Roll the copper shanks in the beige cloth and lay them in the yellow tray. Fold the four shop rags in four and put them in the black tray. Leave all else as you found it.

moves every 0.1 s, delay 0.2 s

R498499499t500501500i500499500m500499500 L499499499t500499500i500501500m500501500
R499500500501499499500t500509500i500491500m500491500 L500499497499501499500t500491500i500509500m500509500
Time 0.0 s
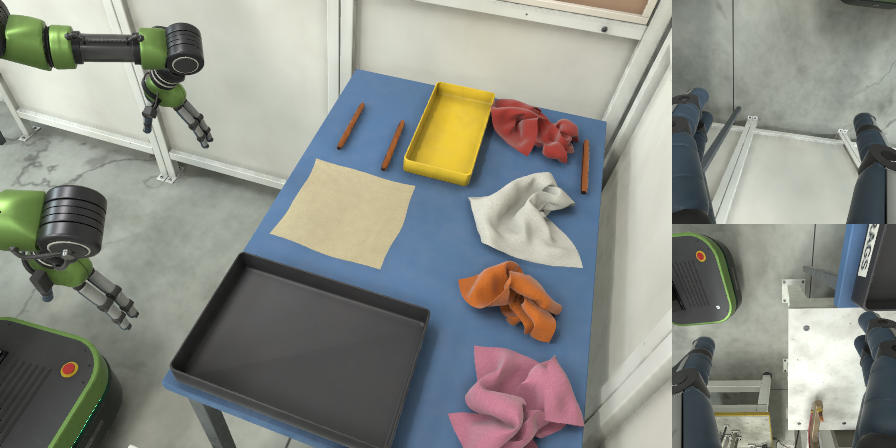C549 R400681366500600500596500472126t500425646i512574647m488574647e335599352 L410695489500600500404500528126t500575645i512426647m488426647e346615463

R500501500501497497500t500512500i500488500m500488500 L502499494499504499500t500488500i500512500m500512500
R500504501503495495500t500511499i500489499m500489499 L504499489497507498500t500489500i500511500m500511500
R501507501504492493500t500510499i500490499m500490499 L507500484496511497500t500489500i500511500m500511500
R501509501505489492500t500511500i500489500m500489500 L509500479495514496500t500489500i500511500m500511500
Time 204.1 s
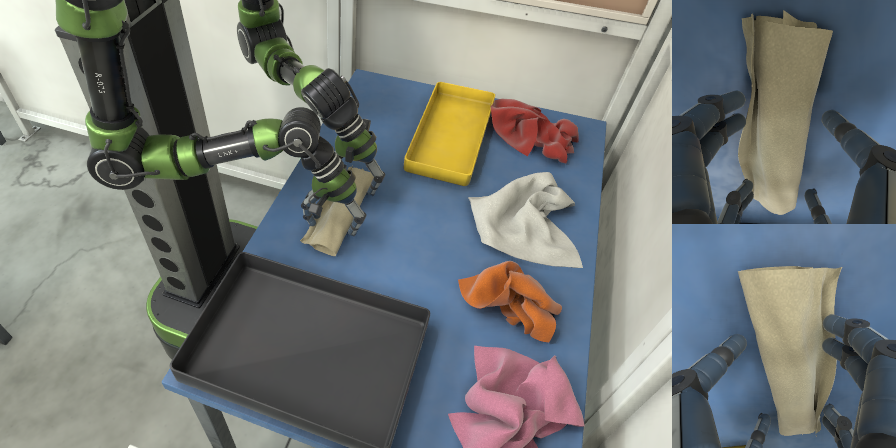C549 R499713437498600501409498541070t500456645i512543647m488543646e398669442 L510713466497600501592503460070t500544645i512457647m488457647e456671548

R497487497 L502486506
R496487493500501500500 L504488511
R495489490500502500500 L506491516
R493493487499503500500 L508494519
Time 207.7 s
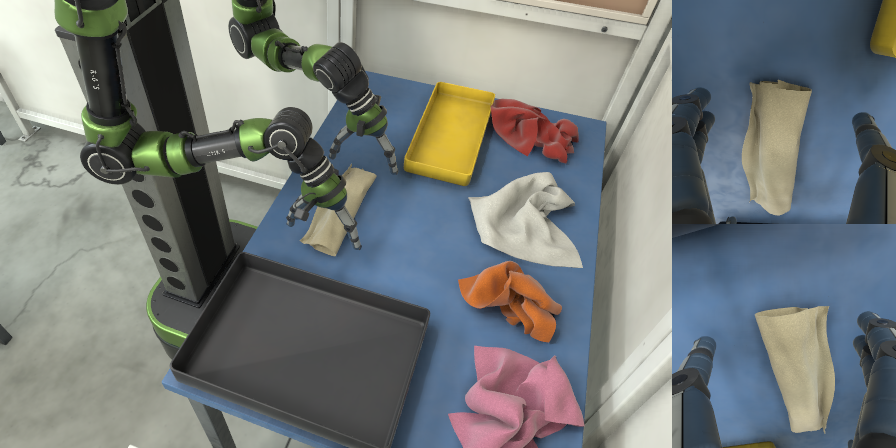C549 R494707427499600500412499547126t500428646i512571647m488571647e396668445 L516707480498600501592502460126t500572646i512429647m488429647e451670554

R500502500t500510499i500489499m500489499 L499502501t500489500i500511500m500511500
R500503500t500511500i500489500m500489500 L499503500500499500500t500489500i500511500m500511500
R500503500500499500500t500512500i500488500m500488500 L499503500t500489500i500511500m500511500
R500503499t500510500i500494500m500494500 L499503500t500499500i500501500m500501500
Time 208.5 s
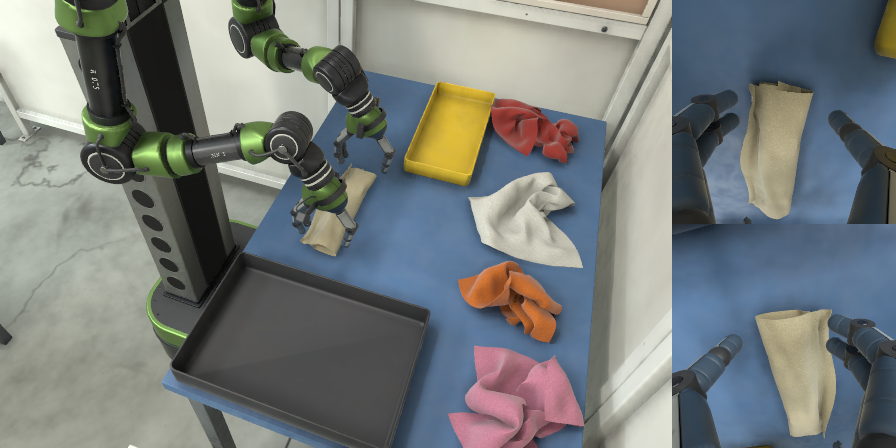C549 R495709427498600501411498546077t500452646i512547646m488546646e396668445 L516709480498600501592502461078t500548646i512453647m488453647e451670554

R499503500t500505500i500496500m500496500 L498503500t500488498i500510499m500510499
R499503500500499500500t500499500i500500501m500501500 L498503500t500501500i500499500m500500499
R500503500t500499500i500501500m500501500 Lt500505500i500497500m500497500
R500503500501499500500i500501500m500501500 L499503501
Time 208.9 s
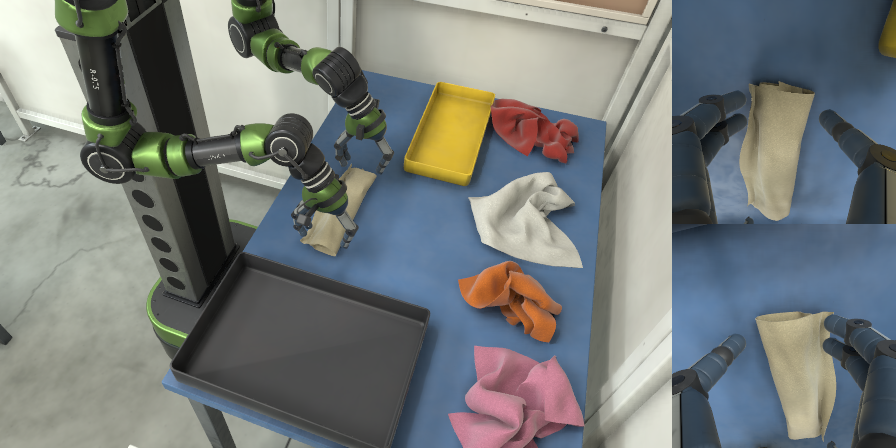C549 R495710426498600500410498544070t500456646i512543646m488543646e396668445 L516710480498600500592502461062t500539645i512460646m488460646e451670555

R500503500 L499503501500499500500
R500502499500499500500
L499501500
hold
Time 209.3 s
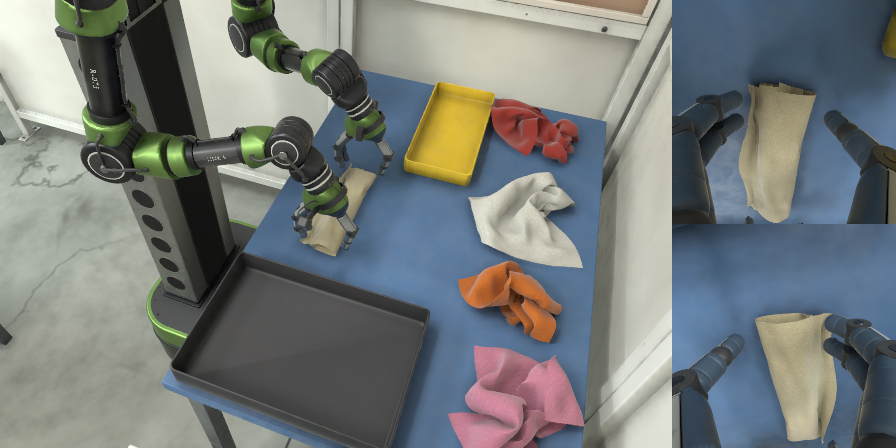C549 R495711426498600501410498543072t500455646i512544647m488544646e396668445 L516711480498600500592502462074t500546646i512455647m488455647e450670555

R499500500 L499500500
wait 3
R499501501 L499501500
R499503501 L499504500
R499506501 L499507500
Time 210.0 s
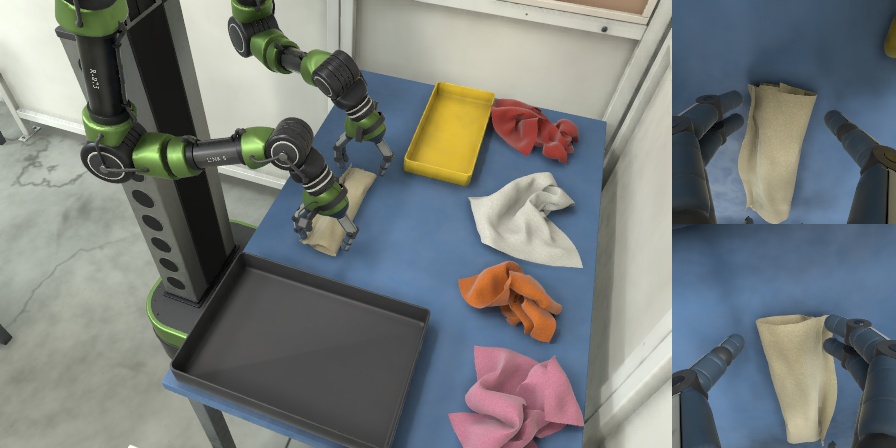C549 R495711426498600501410498543072t500455646i512544647m488544646e396668445 L516711480498600500593502462074t500546646i512455647m488455647e451670555

R499509501 L500509501
R499510501 L500510501
R499510500 L500510501
R500509500 L499509500
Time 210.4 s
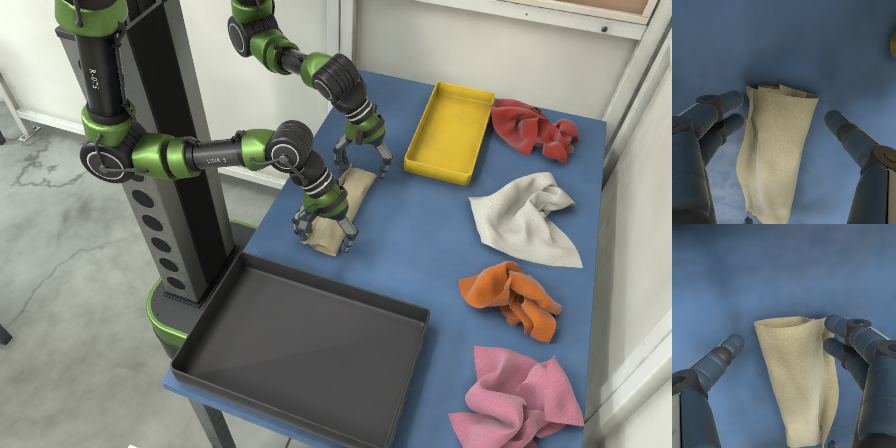C549 R495713426498600501410498543072t500455646i512544647m488544646e395668445 L516713480498600500593502462074t500546646i512455647m488455647e450670555

R499507500 L499507500500500499500
hold
hold
R500500501
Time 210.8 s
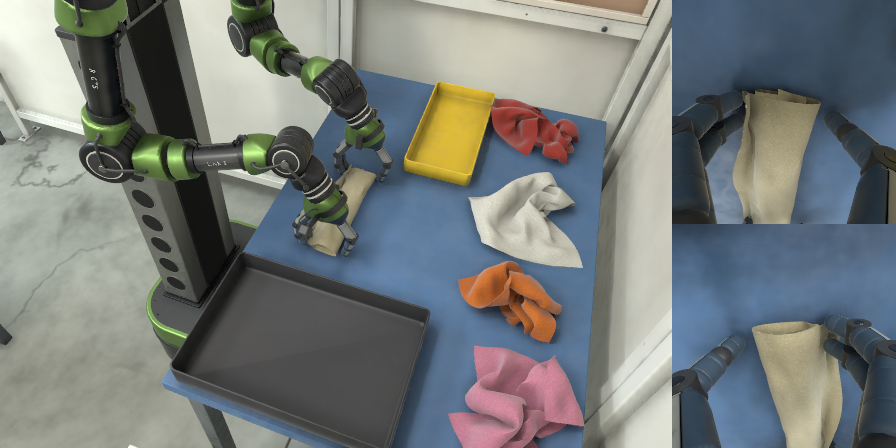C549 R495716426498600501410498543072t500455646i512544647m488544646e395668445 L516716480498600500593502462074t500546646i512455647m488455647e450670555

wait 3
R499500500
R499501500 L499501501
L499502501
R499502501 L499503501
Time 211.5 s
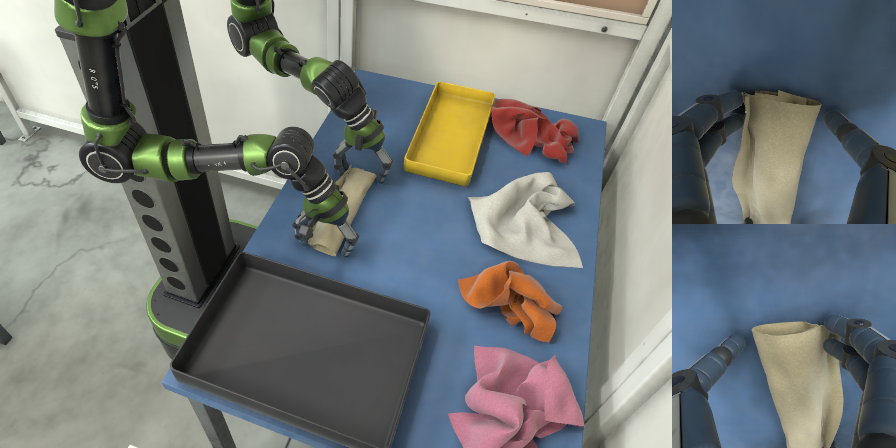C549 R495717426498600501410498543072t500455646i512544647m488544646e395668445 L516717480499600500593501462074t500546646i512455647m488455647e450670556

R499502501 L500503500
R499503501
L499503500
hold
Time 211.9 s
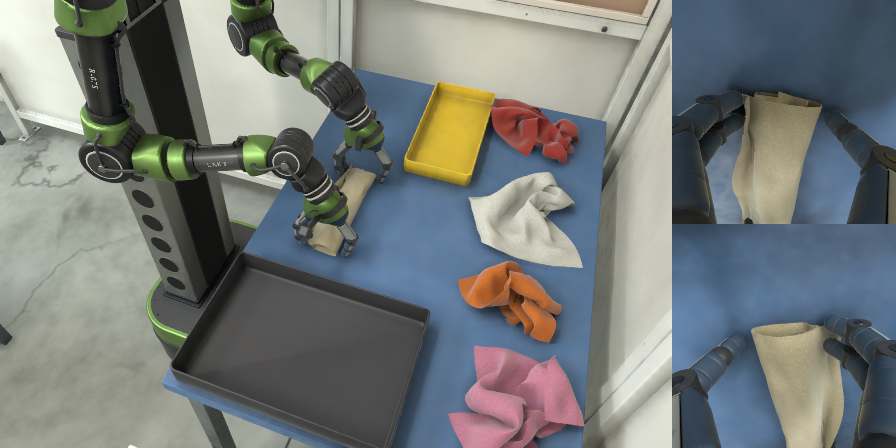C549 R495717426498600501410498543072t500455646i512544647m488544646e395668445 L516717480499600500593501462073t500546646i512455647m488455647e450670556

hold
Rt500504500i500496500m500496500 Lt500496500i500504500m500504500
Rt500505500i500495500m500495500 L499502500t500495500i500505500m500505500
Ri500495500m500495500 L499501500
Rt500505500i500495500m500495500 Lt500495500i500505500m500505500
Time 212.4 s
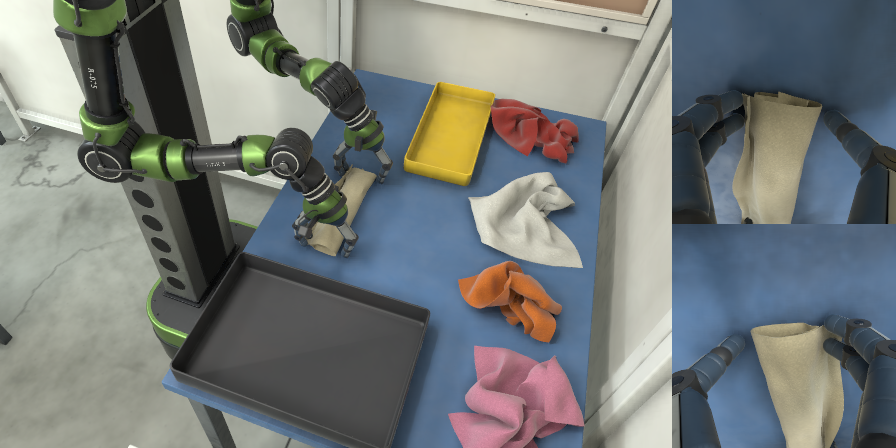C549 R495717426499600500410499543072t500455645i512544647m488543646e395668445 L516717480499600500593501462073t500546645i512456647m488456647e450670556

R499501501t500505500i500495500m500495500 Lt500495500i500505500m500505500
Rt500505500i500495500m500495500 Lt500495500i500505500m500505500
Rt500505500i500495500m500495500 Lt500495500i500505500m500505500
Rt500505500i500495500m500495500 Lt500495500i500505500m500505500
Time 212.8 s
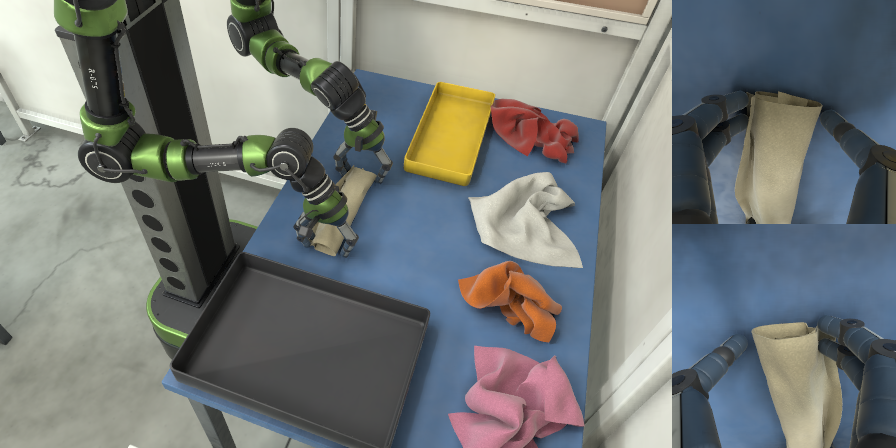C549 R495717426499600500410499543063t500458645i512537647m488538646e395668445 L516717480499600500593501462064t500542645i512461647m488461647e450670556

Rt500505500i500495500m500495500 Lt500495500i500505500m500505500
Rt500505500i500495500m500495500 Lt500495500i500505500m500505500
Rt500505500i500495500m500495500 Lt500495500i500505500m500505500
Rt500505500i500495500m500495500 Lt500495500i500505500m500505500
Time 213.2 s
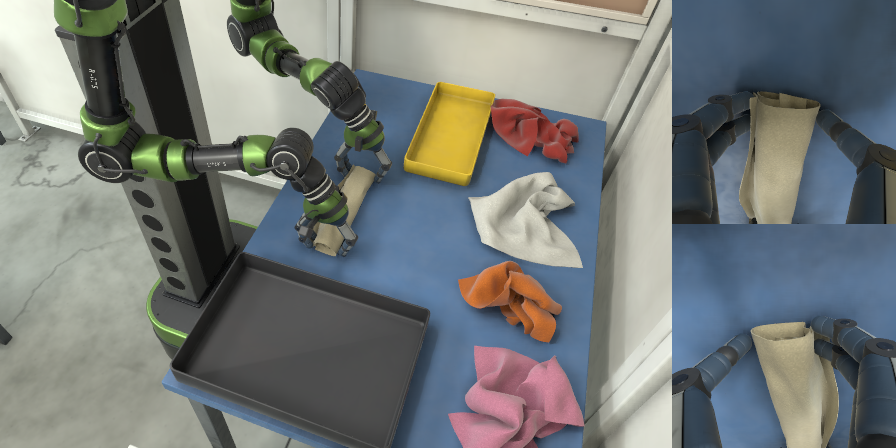C549 R495717426499600500410499543054t500462645i512532647m488533646e395668445 L516717480499600500593501462055t500538645i512466647m488466647e450670556

Rt500505500i500495500m500495500 Lt500495500i500505500m500505500
Rt500505500i500495500m500495500 L499501500t500495500i500505500m500505500
Rt500505500i500495500m500495500 Lt500495500i500505500m500505500
Rt500505500i500495500m500495500 Lt500495500i500505500m500505500
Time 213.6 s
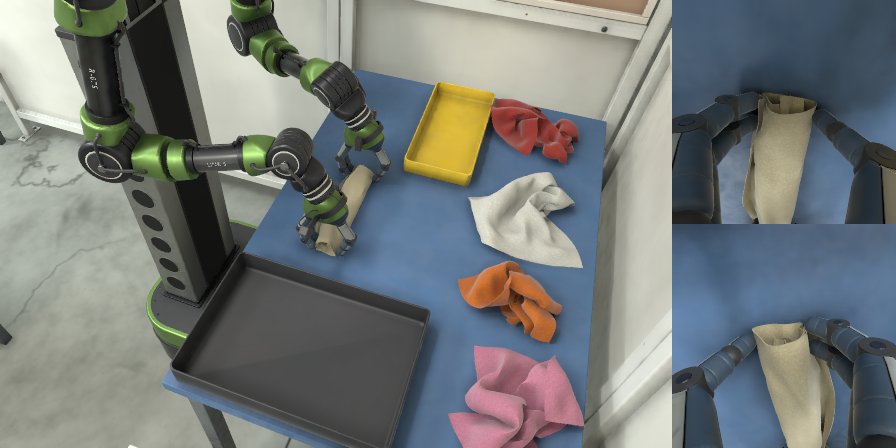C549 R495717426499600500410499543045t500466645i512526647m488528647e395668445 L516717480499600500593501462045t500534645i512472647m488472647e450670556

Rt500505500i500495500m500495500 Lt500495500i500505500m500505500
Rt500505500i500495500m500495500 Lt500495500i500505500m500505500
Rt500505500i500495500m500494500 Lt500495500i500505500m500505500
Rt500505500i500495500m500494500 Lt500495500i500505500m500505500
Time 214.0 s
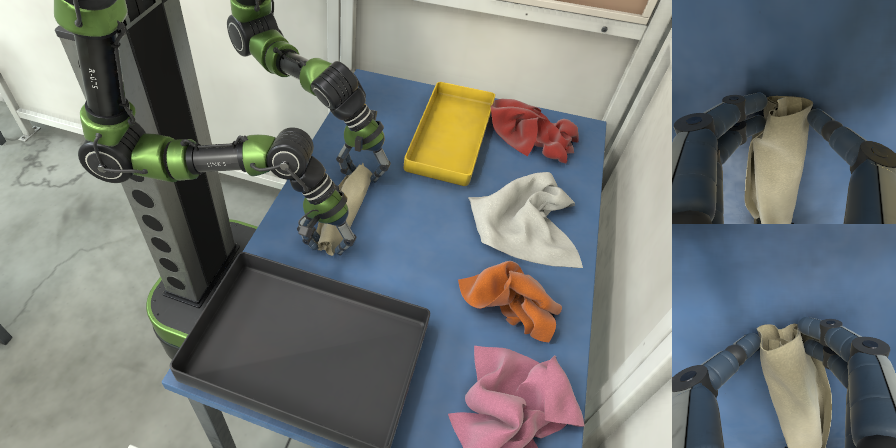C549 R495717426498600501410498543035t500470645i512520647m488525647e395668445 L516717479499600500593501462036t500530645i512477647m488477647e450670556

R499501500t500504500i500494500m500494500 Lt500495500i500505500m500506500
Rt500504500i500494500m500494500 Lt500495500i500505500m500506500
Rt500504501i500494500m500494500 Lt500495500i500505500m500506500
Rt500504500i500494499m500494499 Lt500495500i500505500m500506499
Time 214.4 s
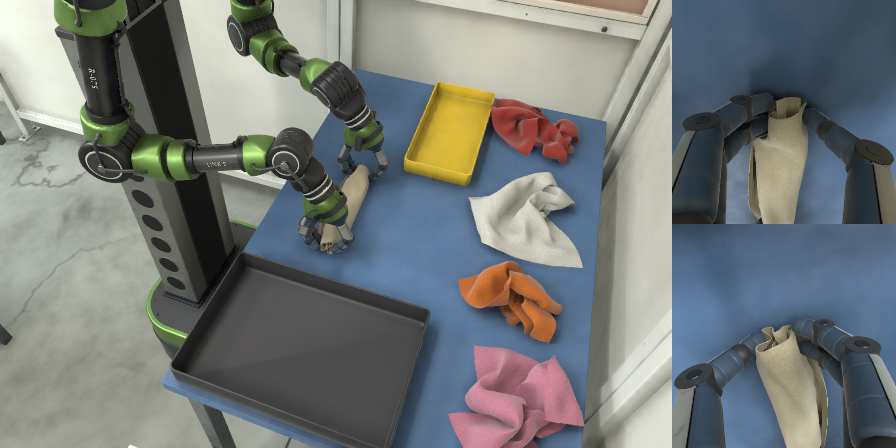C549 R495717426498600501410498543025t500475645i512514647m488520647e395668445 L516717479499600500593501462025t500525645i512483647m488482647e450670556

Rt500505500i500494500m500494500 Lt500495500i500505500m500507499
Rt500506500i500495500m500493500 L501501500t500495500i500505500
Ri500495500 Lt500495500i500505500m500506500
Rt500505500i500494500m500493499 Lt500495500i500505500m500506500
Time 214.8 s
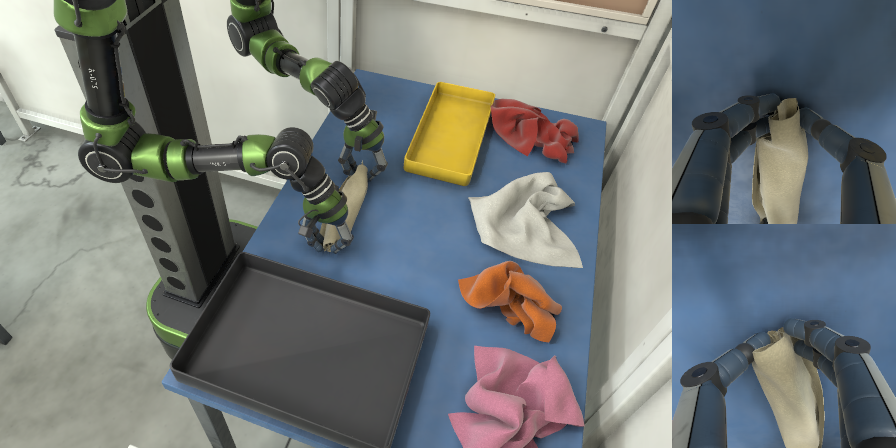C549 R495717426498600501410498543015t500479646i512508647m488515647e395668445 L516717480499600500593501462015t500519645i512489647m488486647e450670556

Rt500506500m500493499 Lt500495500i500506500m500506500
Rt500506500 Lt500495500i500506500m500507499
Rt500506500m500494500 Lt500495500i500506500m500508499
Rt500506500m500494500 Lt500495500m500508499
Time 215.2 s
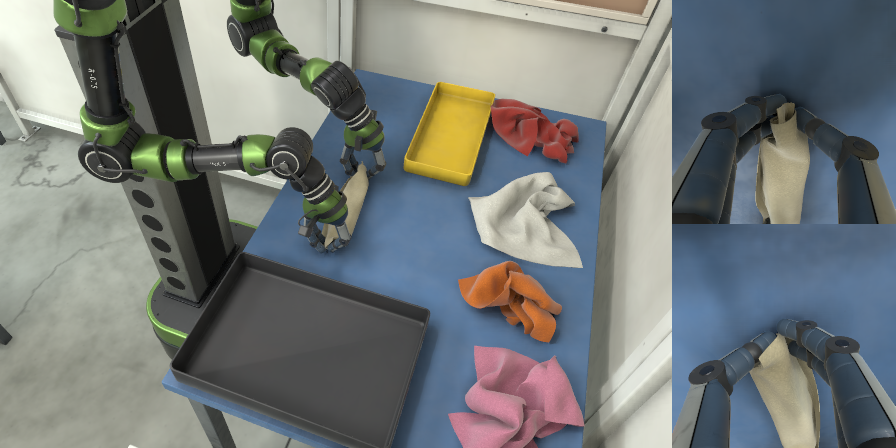C549 R495717426498600501410498543003t500486646i512502647m488510647e395668445 L516717480499600500593501462005t500514646i512494647m488490648e450670556

Rt500506499m500493499 L500501500t500494500m500508499
Rt500507499m500494499 Lt500493499i500502499
Rt500505499 Lt500493497i500506497m500508497
R500501500t500510495i500491496m500491496 L500501500t500485492i500512493m500515493
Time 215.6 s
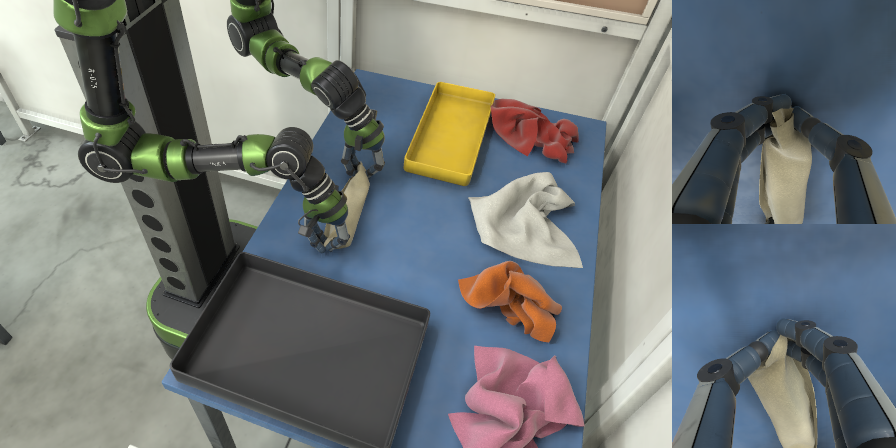C549 R495717426498600501410498543000t500490646i512502648m488505648e395668445 L516717480499600500593501462000t500511647i512498648m488492648e450670556

Rt500518490i500485492m500485492 Lt500478487i500518490m500521489
Rt500524486i500480489m500480489 Lt500476486i500519489m500521489
L500501501t500478488
Ri500483490
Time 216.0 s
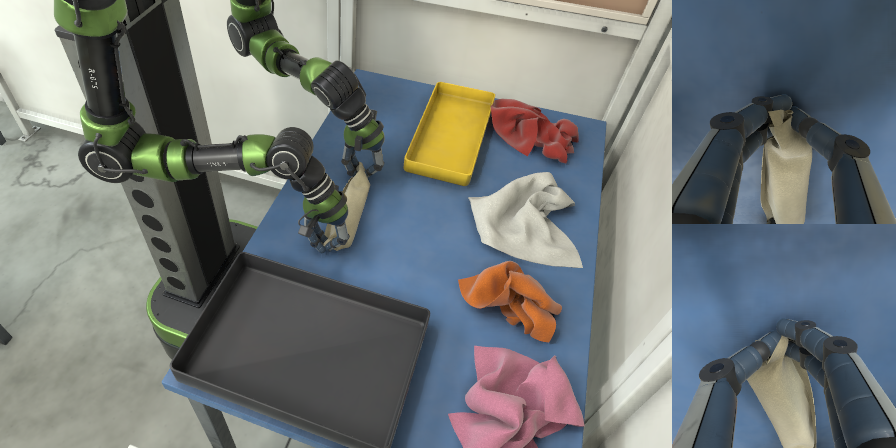C549 R495717426498600501410498543000t500492646i512501647m488504647e395668445 L516717480498600500593502462000t500508645i512499647m488495647e450670556

R499501500 Li500517491
hold
L500501500
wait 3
R500502500
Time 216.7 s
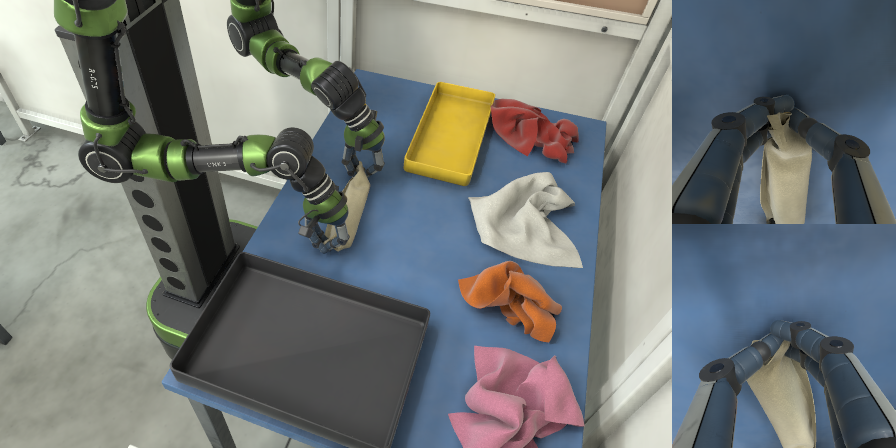C549 R495717426498600501410498543000t500493645i512497645m488504647e395668445 L516717480499600500593501462000t500508645i512500646m488495647e450670556

R500502501
R500501501 L499502500
L499501499
R500501502
hold
L499501499
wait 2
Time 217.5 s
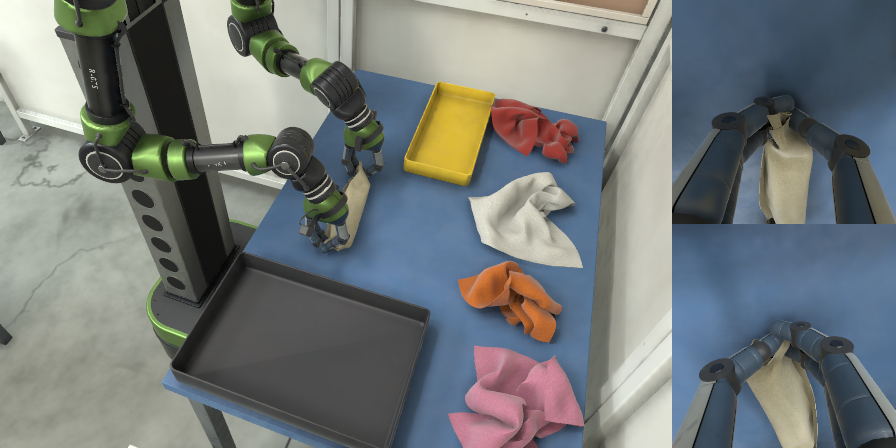C549 R495717427498600501410498543000t500493645i512497645m488504647e395668445 L516717479499600500593501462000t500508645i512500646m488495647e450670556

hold
hold
hold
R500502501
hold
R500501501
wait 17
L500500499
L500499499
R500499501 L500498499
R500498501 L500497499
R500497501 L500496499
R500496501 L500495499
R500495501 L499495499
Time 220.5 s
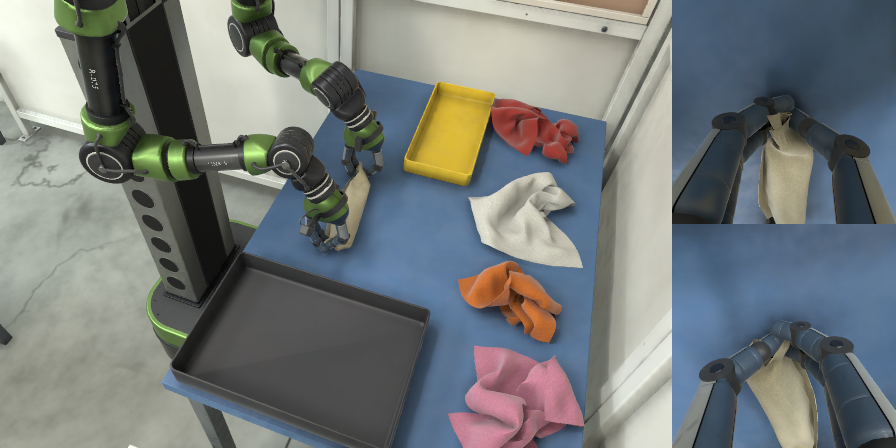C549 R495717427498600501410498543000t500493645i512497645m488504647e395668445 L516717479499600500593502462000t500508645i512500646m488495647e450670555

R501495501 L499495499
R501495501 L499495499
R501495501 L500495499
R500495501 L500495499
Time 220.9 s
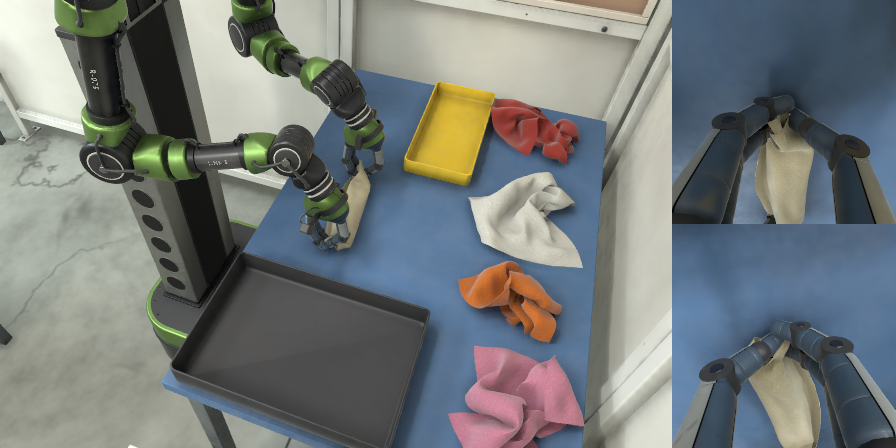C549 R495716427498600501410498543000t500493645i512497645m488504647e395668445 L516716479499600500593501462000t500508645i512500646m488495647e451670555

R500495501 L500496499
R499495501 L499496500
R500495501 L499495500
R500495501
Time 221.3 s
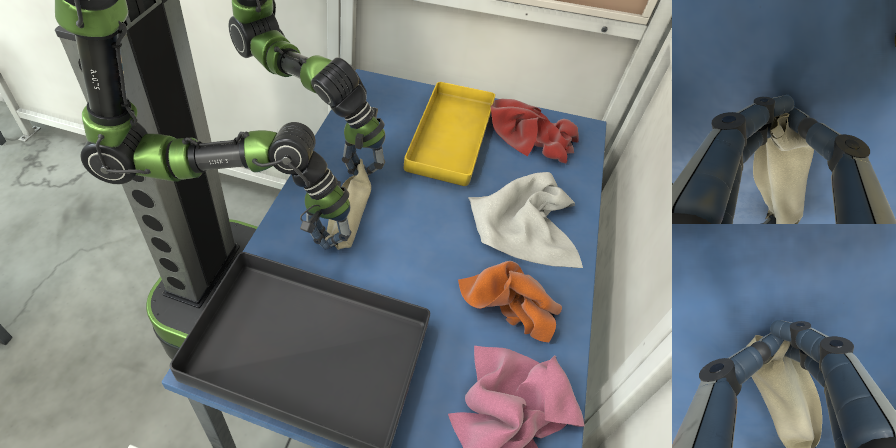C549 R496715427498600501410498543000t500493645i512497645m488504647e396668445 L516714478499600500593501462000t500508645i512500646m488495647e451670555

L499496500
hold
hold
hold
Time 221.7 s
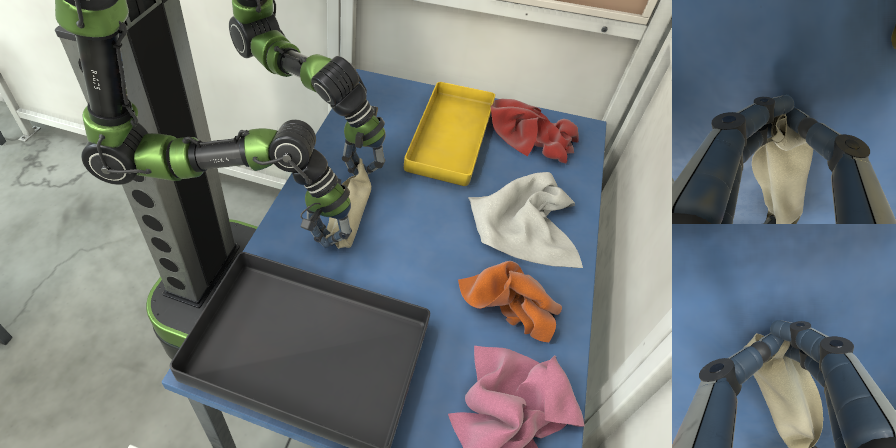C549 R496713427498600501410498543000t500493645i512497645m488504647e396668445 L516713478499600500593502462000t500508645i512500646m488495647e451670554

hold
hold
hold
hold
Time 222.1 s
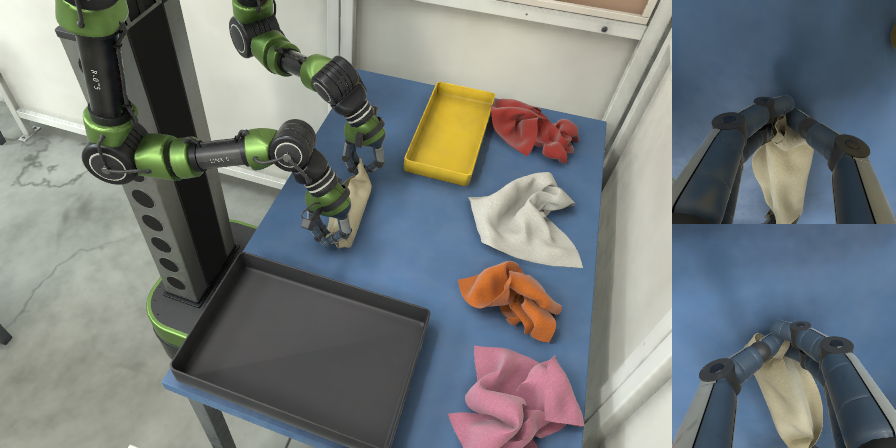C549 R496713427498600501410498543000t500493645i512497645m488504647e396668445 L516713478499600500593502462000t500508645i512500646m488495647e451670554

hold
hold
R498498501
hold
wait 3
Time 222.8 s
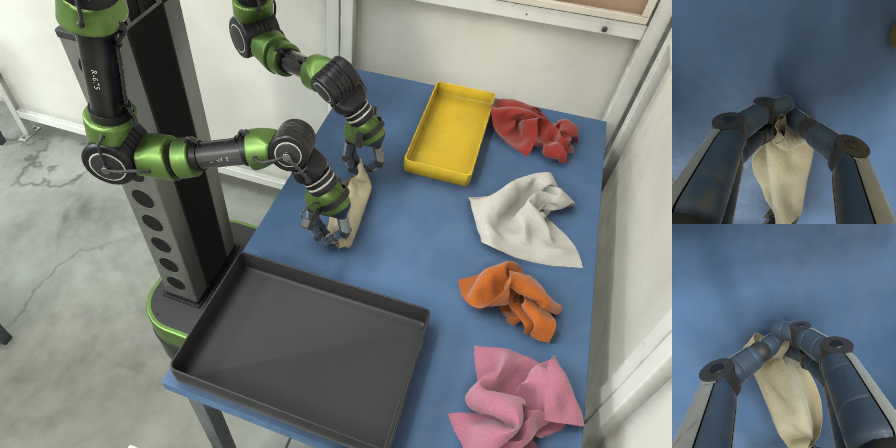C549 R496713427498600501410498543000t500493645i512497645m488504647e396668445 L516713478499600500593502462000t500508645i512500646m488495647e451670554

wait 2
L500498500
R499498500 L500497500
R500497500 L500496500
R500496500 L500496500
R501495500 L501495500
R501495500 L501495500
R501495500 L501495500
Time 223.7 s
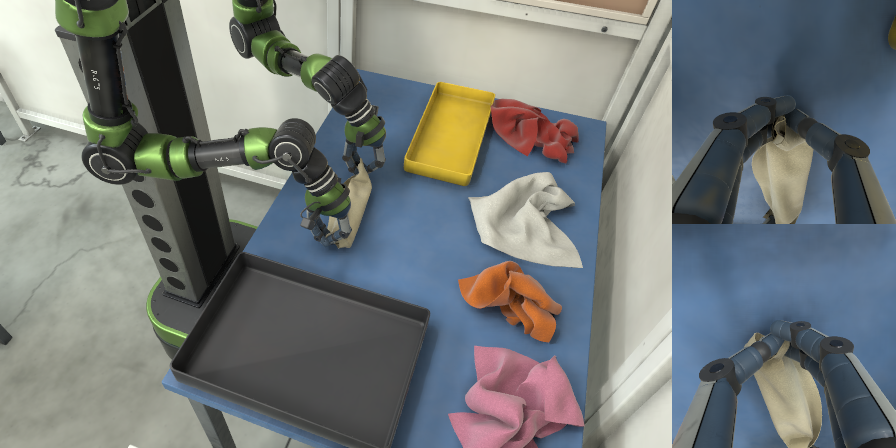C549 R496713427498600501410498543000t500493645i512497645m488504647e396668445 L516713478499600500593502462000t500507645i512501646m488495647e451670554

R500495500 L501495500
R500495500 L501495500
R500495500 L501494500
R501495500
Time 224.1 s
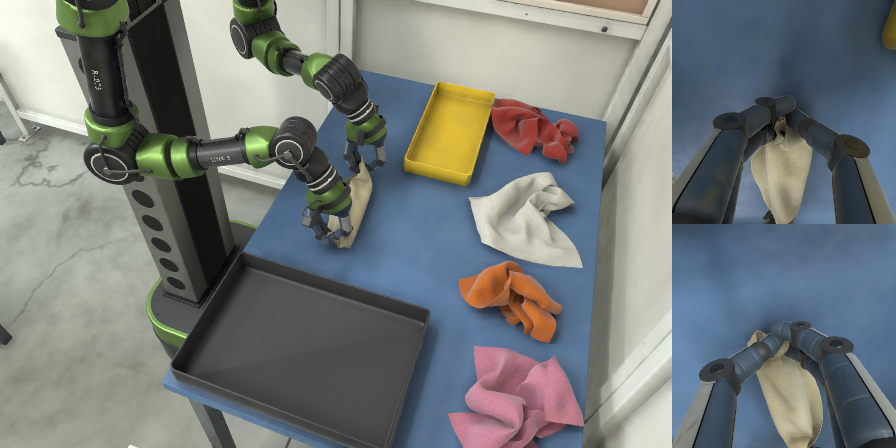C549 R496711427498600501410498543000t500493645i512497645m488504647e397668445 L517712478499600500593502462000t500507645i512501646m488495647e452670553

R501495500 L501495500
R501495500 L501494500
R501495500 L501493500
hold
